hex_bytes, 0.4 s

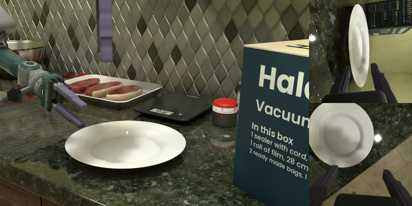R -81 84 578, 0 100 0, 20 0 -98, 80. L -164 254 749, 70 24 -68, 17 -97 -17, 36. Camera 1214, 0 29 96, 100 -1 0

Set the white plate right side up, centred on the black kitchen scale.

80080080080080080000081A7B194D7FE83C7EF8CE
